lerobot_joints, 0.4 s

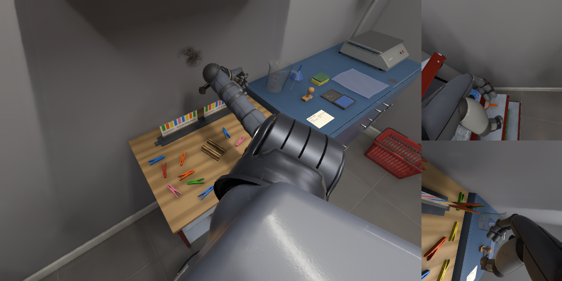R joints 8 44 21 84 -23 -98 13, 320 -731 173, -68 -35 -64, 43 -90 3, 38, tips 15 20 124, 24 73 125, 6 73 126, -10 41 66, -21 39 59. L joints 53 67 -55 111 49 -71 53, 551 350 211, 0 0 -100, -98 -19 0, 36, tips 15 -21 124, 24 -72 125, 6 -73 125, -10 -40 66, -21 -39 60. Torso joints 808. Base. Head -58 52. Camera 90 -64 663, 33 -53 -79, -85 -53 0
{"right_j1.pos": 7.8, "right_j2.pos": 43.6, "right_j3.pos": 21.0, "right_j4.pos": 84.2, "right_j5.pos": -23.1, "right_j6.pos": -97.5, "right_j7.pos": 12.8, "right_grip.pos": 39, "right_thumb_x.pos": 15.3, "right_thumb_y.pos": 20.3, "right_thumb_z.pos": 124.0, "right_index_x.pos": 23.8, "right_index_y.pos": 72.6, "right_index_z.pos": 125.2, "right_middle_x.pos": 6.4, "right_middle_y.pos": 73.1, "right_middle_z.pos": 125.5, "right_ring_x.pos": -10.3, "right_ring_y.pos": 40.6, "right_ring_z.pos": 65.8, "right_little_x.pos": -21.3, "right_little_y.pos": 39.4, "right_little_z.pos": 58.7, "left_j1.pos": 53.2, "left_j2.pos": 67.2, "left_j3.pos": -54.9, "left_j4.pos": 110.8, "left_j5.pos": 48.6, "left_j6.pos": -71.5, "left_j7.pos": 53.3, "left_grip.pos": 38, "left_thumb_x.pos": 15.2, "left_thumb_y.pos": -21.1, "left_thumb_z.pos": 123.9, "left_index_x.pos": 23.7, "left_index_y.pos": -72.4, "left_index_z.pos": 125.1, "left_middle_x.pos": 6.4, "left_middle_y.pos": -72.6, "left_middle_z.pos": 125.1, "left_ring_x.pos": -9.9, "left_ring_y.pos": -40.4, "left_ring_z.pos": 66.1, "left_little_x.pos": -21.1, "left_little_y.pos": -39.5, "left_little_z.pos": 59.7, "t1.pos": 808.4, "forward.pos": 0.0, "left.pos": 0.0, "turn_left.pos": 0.0, "pan.pos": -58.2, "tilt.pos": 51.7}

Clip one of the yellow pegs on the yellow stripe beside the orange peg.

{"right_j1.pos": 16.3, "right_j2.pos": 42.3, "right_j3.pos": 36.8, "right_j4.pos": 74.0, "right_j5.pos": -21.8, "right_j6.pos": -98.4, "right_j7.pos": 28.7, "right_grip.pos": 39, "right_thumb_x.pos": 15.3, "right_thumb_y.pos": 20.2, "right_thumb_z.pos": 124.0, "right_index_x.pos": 23.8, "right_index_y.pos": 72.0, "right_index_z.pos": 125.1, "right_middle_x.pos": 6.4, "right_middle_y.pos": 73.8, "right_middle_z.pos": 125.5, "right_ring_x.pos": -10.3, "right_ring_y.pos": 40.6, "right_ring_z.pos": 65.8, "right_little_x.pos": -20.9, "right_little_y.pos": 39.5, "right_little_z.pos": 59.2, "left_j1.pos": 53.2, "left_j2.pos": 67.3, "left_j3.pos": -54.9, "left_j4.pos": 110.8, "left_j5.pos": 48.6, "left_j6.pos": -71.5, "left_j7.pos": 53.4, "left_grip.pos": 38, "left_thumb_x.pos": 15.3, "left_thumb_y.pos": -20.6, "left_thumb_z.pos": 123.9, "left_index_x.pos": 23.7, "left_index_y.pos": -72.3, "left_index_z.pos": 125.0, "left_middle_x.pos": 6.3, "left_middle_y.pos": -72.7, "left_middle_z.pos": 125.1, "left_ring_x.pos": -10.0, "left_ring_y.pos": -40.5, "left_ring_z.pos": 65.7, "left_little_x.pos": -20.7, "left_little_y.pos": -39.5, "left_little_z.pos": 59.7, "t1.pos": 808.3, "forward.pos": 0.0, "left.pos": 0.0, "turn_left.pos": 0.0, "pan.pos": -58.1, "tilt.pos": 51.8}
